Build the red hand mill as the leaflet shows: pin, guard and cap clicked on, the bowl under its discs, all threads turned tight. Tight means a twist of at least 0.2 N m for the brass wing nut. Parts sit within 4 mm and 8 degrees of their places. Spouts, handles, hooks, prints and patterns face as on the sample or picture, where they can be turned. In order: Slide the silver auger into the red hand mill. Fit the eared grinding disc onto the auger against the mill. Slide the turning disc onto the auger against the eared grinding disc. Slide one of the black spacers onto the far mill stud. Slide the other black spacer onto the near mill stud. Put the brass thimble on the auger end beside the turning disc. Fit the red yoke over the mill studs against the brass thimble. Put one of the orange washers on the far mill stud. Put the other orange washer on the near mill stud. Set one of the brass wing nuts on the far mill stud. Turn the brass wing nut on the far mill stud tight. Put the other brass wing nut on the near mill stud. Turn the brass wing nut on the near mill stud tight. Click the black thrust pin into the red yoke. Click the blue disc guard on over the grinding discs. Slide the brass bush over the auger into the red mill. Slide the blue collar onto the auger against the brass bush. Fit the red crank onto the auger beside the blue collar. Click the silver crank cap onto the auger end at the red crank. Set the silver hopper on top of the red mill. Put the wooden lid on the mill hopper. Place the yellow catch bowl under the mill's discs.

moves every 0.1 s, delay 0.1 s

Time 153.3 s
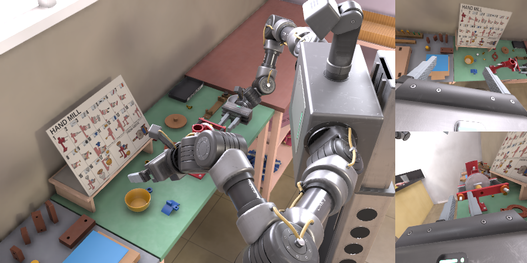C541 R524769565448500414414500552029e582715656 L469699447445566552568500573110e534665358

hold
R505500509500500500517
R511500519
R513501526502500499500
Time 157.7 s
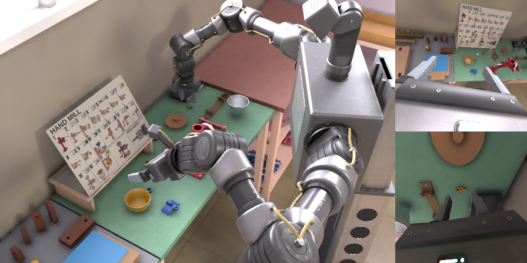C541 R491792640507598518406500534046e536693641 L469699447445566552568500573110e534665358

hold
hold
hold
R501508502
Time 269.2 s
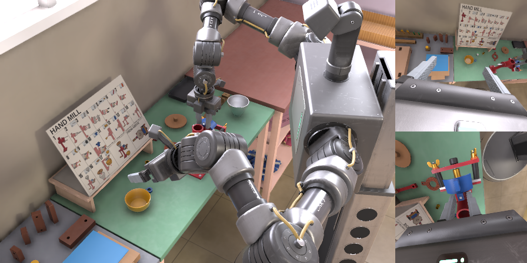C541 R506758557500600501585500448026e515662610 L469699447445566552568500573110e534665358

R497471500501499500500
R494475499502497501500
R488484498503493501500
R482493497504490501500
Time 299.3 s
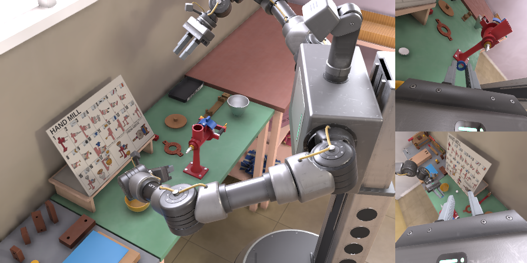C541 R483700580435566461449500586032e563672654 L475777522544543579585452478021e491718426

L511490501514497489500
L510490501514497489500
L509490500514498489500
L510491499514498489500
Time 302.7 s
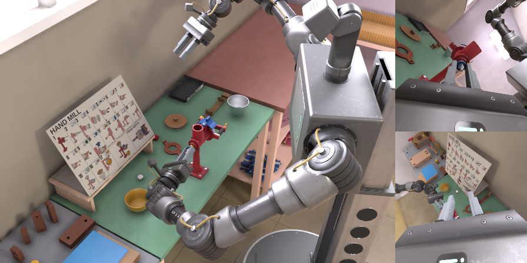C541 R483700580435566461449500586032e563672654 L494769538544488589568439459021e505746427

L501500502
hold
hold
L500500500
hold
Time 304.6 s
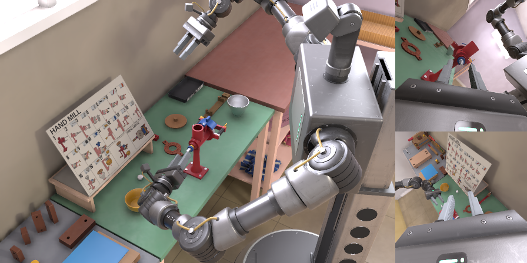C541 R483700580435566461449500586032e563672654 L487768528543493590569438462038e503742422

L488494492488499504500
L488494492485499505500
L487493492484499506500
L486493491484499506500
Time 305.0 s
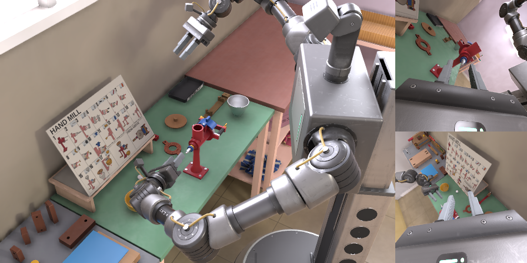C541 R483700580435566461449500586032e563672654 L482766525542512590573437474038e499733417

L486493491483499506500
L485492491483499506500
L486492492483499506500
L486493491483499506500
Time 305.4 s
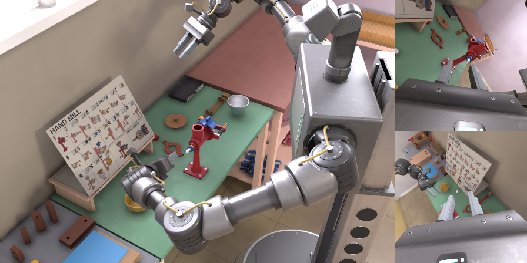C541 R483700580435566461449500586032e563672654 L476763521538537585579440491038e493720415

L486492491483499506500
L486492491484499506500
L487493492486500505500
L489494493488500504500
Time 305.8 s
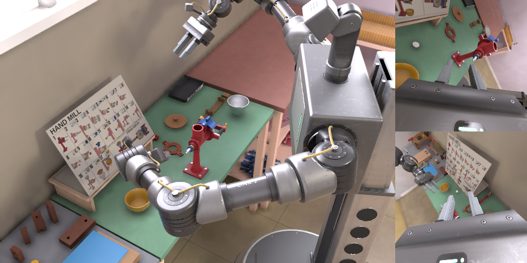C541 R483700580435566461449500586032e563672654 L470760517533559574584446506038e489705418

L493496495491500503500
L495497496494499502500
hold
L500499499
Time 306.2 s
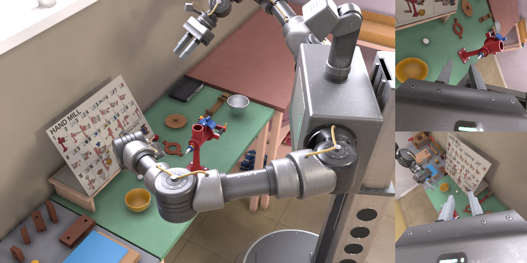C541 R483700580435566461449500586032e563672654 L467758515530569566586451513038e488697421

hold
hold
hold
B500500495
B500500486
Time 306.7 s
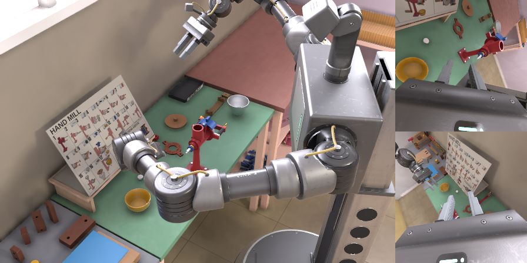C541 R484700580435566461449500586032e563672654 L467758515530569566586451512038e488697421

B500500474
R501500502 B500500464
L501500502 B500500454
B500500446
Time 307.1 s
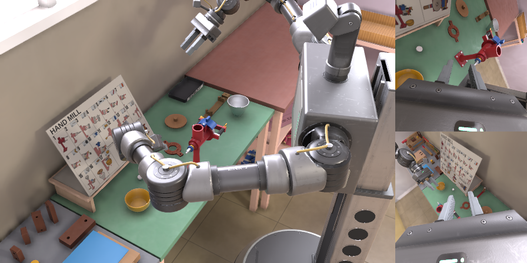C541 R491700590432566467456500590032e573672656 L469758527535569564587451505038e483697429

R501500501500501500500 B500500440
L500499501 B500500434
R501499500 L500499501500501501500 B500500428
B500500424
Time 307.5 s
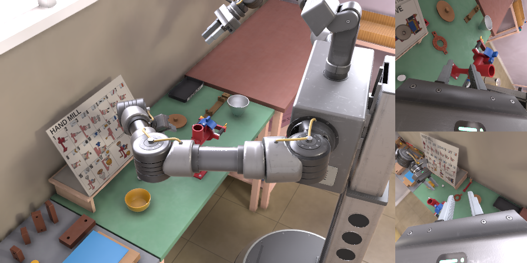C541 R510700610427566481475500597032e602672659 L476758553547569556586451488038e472697453

L501500500500500500500 B500500421
B500500420
B500500421
B500500423
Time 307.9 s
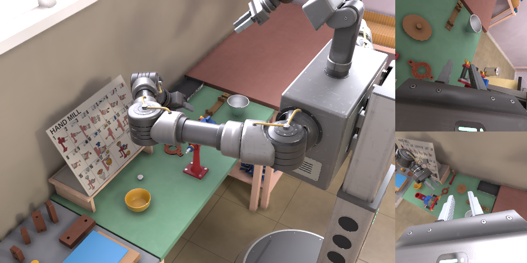C541 R539700630425566499499500600032e640672656 L493758582559569543581451468038e465697486

R500500499 B500500424
B500500429
B500500435
B500500442
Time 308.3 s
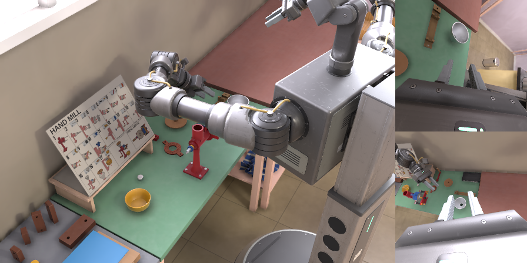C541 R570700641426566516521500598032e674672644 L514758605567569529572451451038e465697518

B500500449
B500500458
B500500468
R498500499 L499500499 B500500478
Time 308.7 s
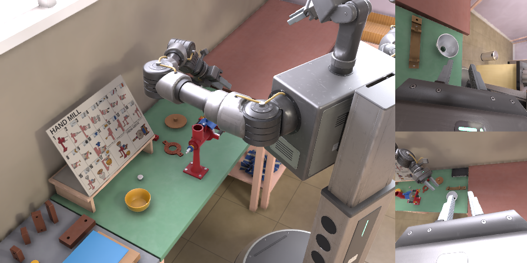C541 R591700645429566526535500594032e696672631 L530758617570569519564451441038e470697540

L498500499 B500500489
R498500500500499500500
R498500500
hold
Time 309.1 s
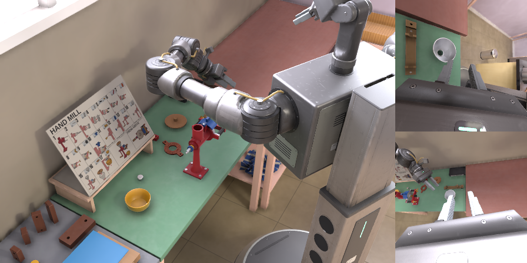C541 R594700645430566528537500593032e701672627 L533758619571569517562451439038e472697545

hold
hold
L490504496498500504500
L478508492497500508500
L466512489495500511500
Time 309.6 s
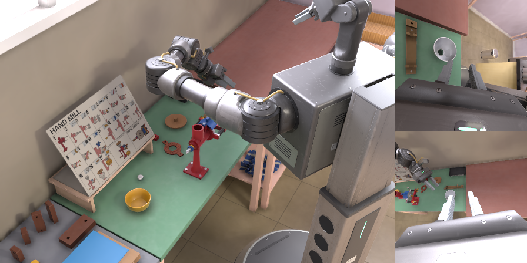C541 R594700645430566528537500593032e701672628 L532759618569571516563452440038e471696545

L458516486493499514500
L453517485493499517500
L451517484493500518500
L449517483492500518500
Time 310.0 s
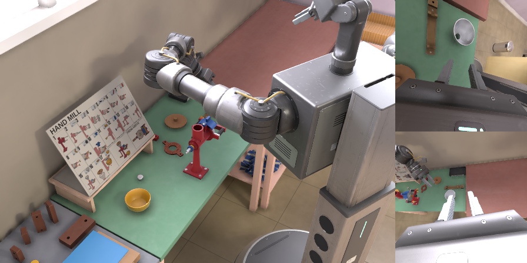C541 R594700645430566528537500593032e701672628 L515765613554584510573460444038e471690545

L449517483492500518500
L449517483492500518500
L449517483492500518500
L449516483492500519500
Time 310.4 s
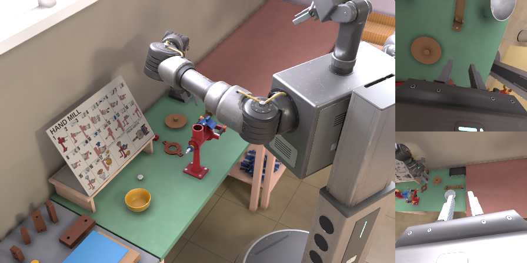C541 R594700645430566528537500593032e701672628 L493772606531595500581474448038e473685547

L450516483492499518500
L451516484492499518500
L455516485493500517500
L464519487495500513500
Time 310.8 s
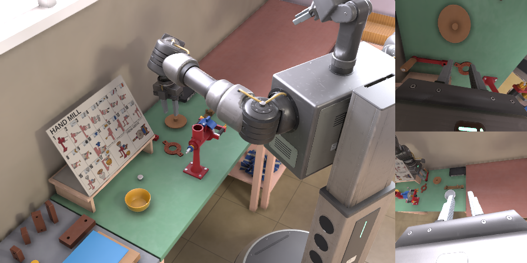C541 R594700645430566528537500593032e701672628 L472779599505599489586490451038e477685550

L473523489496500509500
L484522492498500505500
L493517496
L498509498500500501500
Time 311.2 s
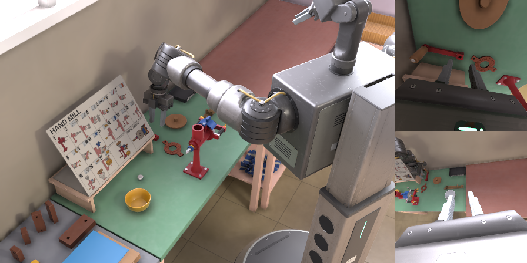C541 R594700645430566528537500593032e701672628 L459788594491598483587499451038e479691553

hold
hold
hold
hold
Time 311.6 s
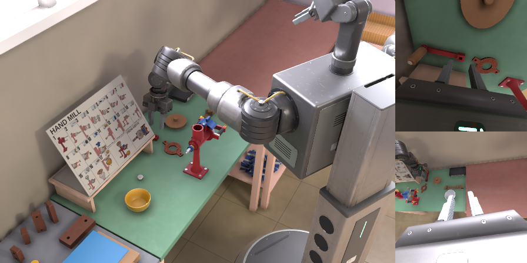C541 R594700645430566528537500593032e701672628 L459790594491598483587500451038e479693553

L499509498
L498518496
L497522495e500520498
L497521496
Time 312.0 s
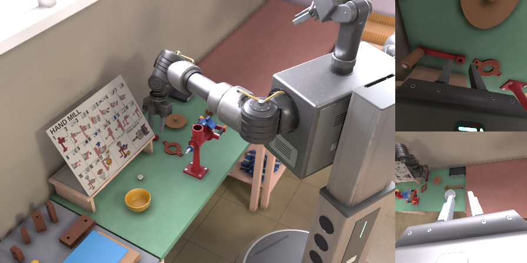C541 R594700645430566528537500593032e701672628 L458795592491598483587500451038e479695553

L498519496
L499514497
L499507498
L499502500
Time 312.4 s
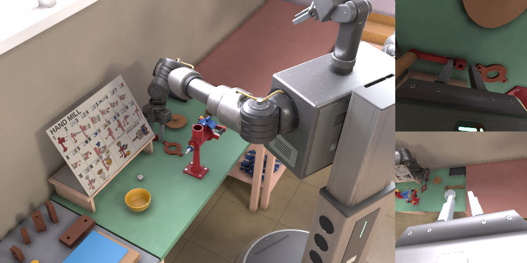C541 R594700645430566528537500593032e701672628 L458802591491598483587500451038e480702552

hold
hold
L501500500500500500471
hold
hold
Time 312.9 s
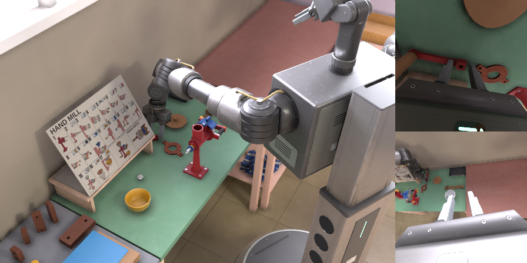C541 R594700645430566528537500593032e701672628 L458802591490598483587500451034e480702552

hold
hold
hold
L501489502
L502477504
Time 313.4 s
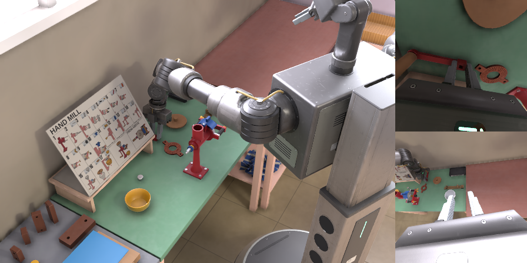C541 R594700645430566528537500593032e701672628 L458802591490598483587500451021e480702552

L504463507501498499500
L509455507502497498500
L514452508505494494500
L518454508507492491500
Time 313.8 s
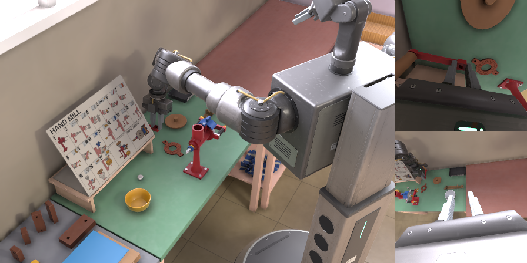C541 R594700645430566528537500593032e701672628 L460789594493598484588499453021e478693551

L520456508508490489500
L521456509509489488500e483471478
L522455509509488488500
L523455509509488488500
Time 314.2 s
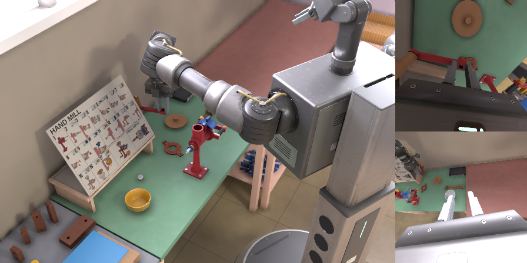C541 R594700645430566528537500593032e701672628 L468770597510599495593489465021e470680543

L522456509509489487500
L521456509509489487500
L520457508509489487500
L519459506508489488500
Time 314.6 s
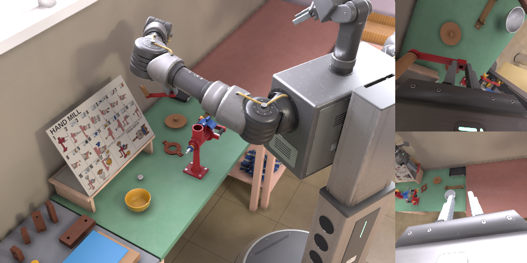C541 R594700645430566528537500593032e701672628 L477752601528596511595475479021e463674532

L518465501508489487500
L517471496508489486500
L513480488507490486500
L509488481506491485500
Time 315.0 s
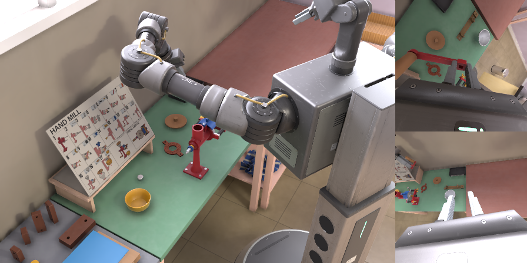C541 R594700645430566528537500593032e701672628 L485736602542587527591459490021e456674520

L507497474505491484500
L504504469505491484500
L502512462504492484500
L500518457504493483500
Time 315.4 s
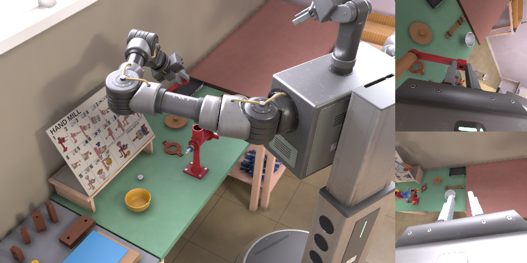C541 R594700645430566528537500593032e701672628 L488734592556573540580440498021e448685500

L498522454504493483500
L497524452503493483500
L498523453503493483500
L498523453503493483500
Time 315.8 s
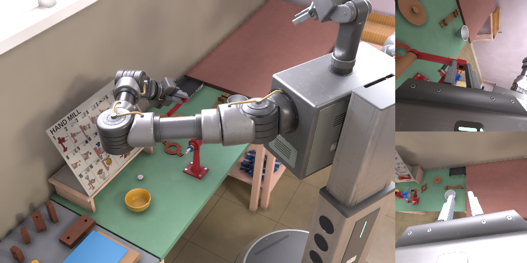C541 R594700645430566528537500593032e701672628 L488743573567555550563422502021e446697474

L497522454503493484500
L497522454503493484500
L497523453503493483500
L496523454503493483500
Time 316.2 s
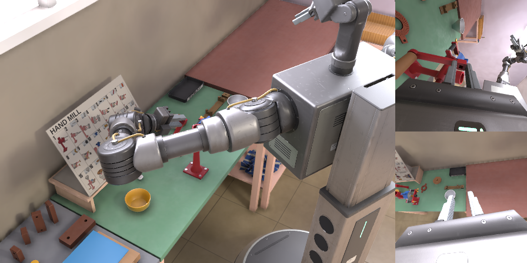C541 R594700645430566528537500593032e701672628 L486754551573533561538408504021e452701447

L496522455503493483500
L496521456503493484500
L496519460503493486500
L498517467503494487500
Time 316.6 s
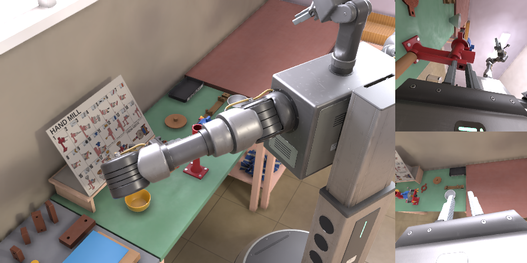C541 R594700645430566528537500593032e701672628 L485762534572514568517401503021e455701441

L502513481502496490500
L507509495502497493500
L509504506502498496500
L509501510
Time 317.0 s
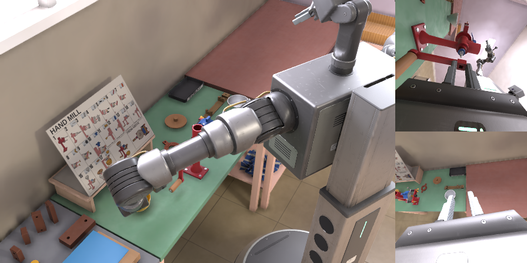C541 R594700645430566528537500593032e701672628 L485768524568502573502400501021e456706440

L505499508
hold
L500499501
hold
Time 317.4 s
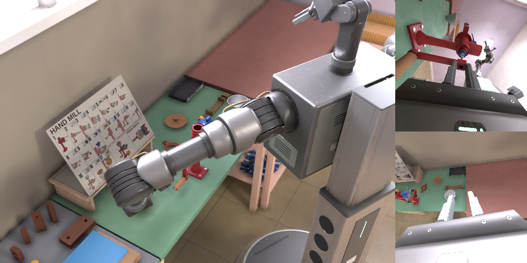C541 R594700645430566528537500593032e701672628 L488769527568500574500400500021e456708441

hold
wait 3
L501499502500500499500
L501499503
L501498503
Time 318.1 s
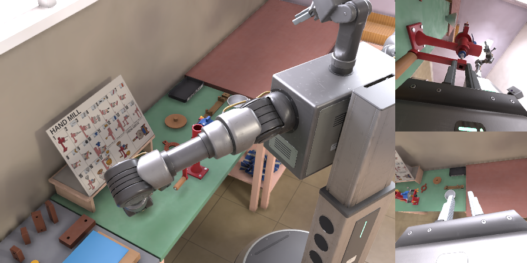C541 R594700645430566528537500593032e701672628 L488769528568500574500400500021e456708441

L501498503
L502499504
L503500504
L504499504
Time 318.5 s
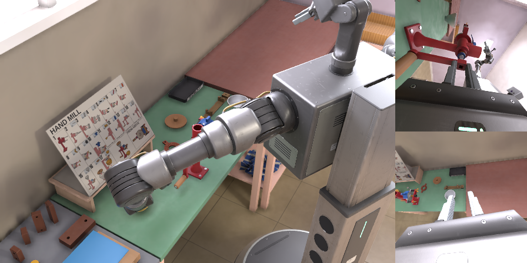C541 R594700645430566528537500593032e701672628 L488769529568500574500400500021e456709442

L504499505
L503499505
L503499504
L503499504
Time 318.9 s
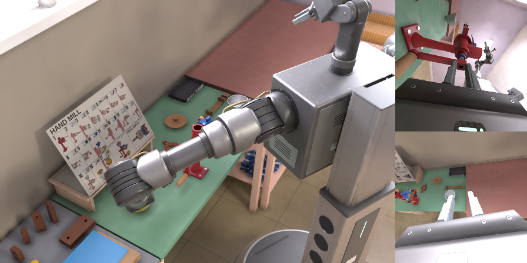C541 R594700645430566528537500593032e701672628 L490769531568500574500400500021e456710443

L503500504
L503499505
L503499505
L503499505
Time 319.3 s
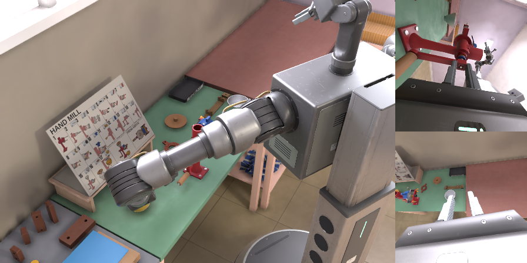C541 R594700645430566528537500593032e701672628 L491768533568500574500400500021e456710443

L503499504
L503499504
L502499503
hold
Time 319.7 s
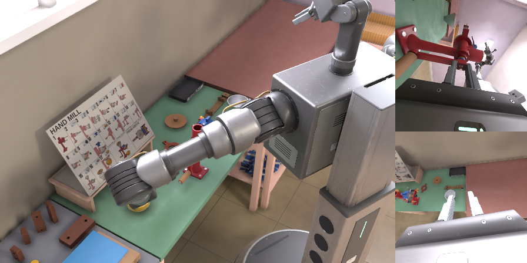C541 R594700645430566528537500593032e701672628 L492769535568500574500400500021e455711444

hold
hold
L502500502499500500514
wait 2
L501501501
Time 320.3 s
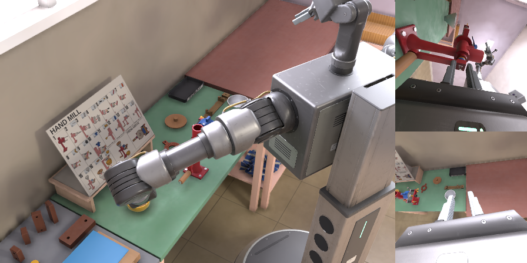C541 R594700645430566528537500593032e701672628 L492768535568500573500400501032e455711444

hold
hold
hold
L495500491500500500503
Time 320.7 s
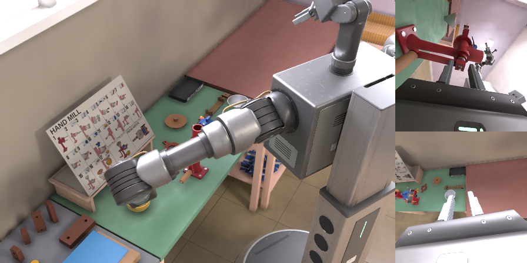C541 R594700645430566528537500593032e701672628 L492768535568501574500400501035e455711444

L489500482
L486501479499499501500
L486502483497498502500
L489504494495496504500
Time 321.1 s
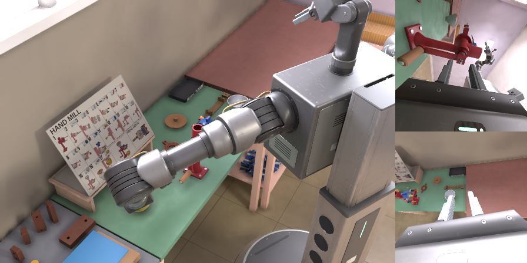C541 R594700645430566528537500593032e701672628 L487769529567502574501400502038e456708442

L492504506493494506500
L494505516490493508500
L494506521488492509500
L495507523488491510500
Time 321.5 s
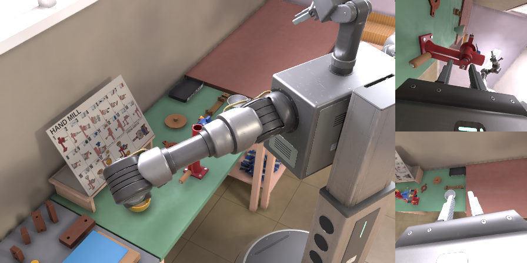C541 R594700645430566528537500593032e701672628 L484771532559517579510402514038e456703439

L494507522487491511500
L493506521487491511500
L493506520487491511500
L493507518487492511500
